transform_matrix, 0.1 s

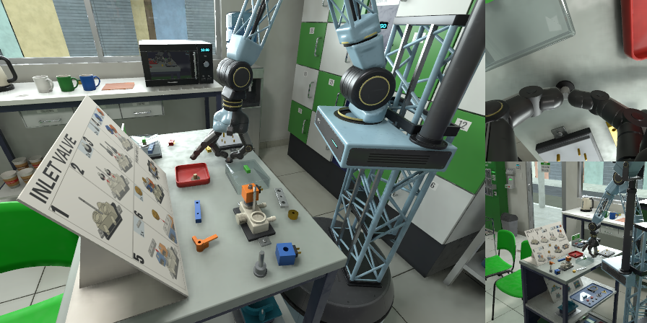R 511 110 20, 7 0 -100, 100 -2 7, 5, tips 0 -16 158, 30 117 163, 0 12 160, -30 114 166. Camera 445 834 427, 2 -86 -50, -100 -4 2
matrix: 0.020 0.998 0.066 0.511 1.000 -0.020 -0.001 0.110 0.000 0.066 -0.998 0.020; gripper: 0.005; thumb: 0.000 -0.016 0.158; index: 0.030 0.117 0.163; middle: 0.000 0.012 0.160; ring: -0.030 0.114 0.166

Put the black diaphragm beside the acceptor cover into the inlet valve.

matrix: 0.021 0.998 0.066 0.511 1.000 -0.021 -0.001 0.110 0.000 0.066 -0.998 0.031; gripper: 0.000; thumb: 0.000 -0.013 0.157; index: 0.030 0.109 0.169; middle: 0.000 0.008 0.158; ring: -0.030 0.112 0.168
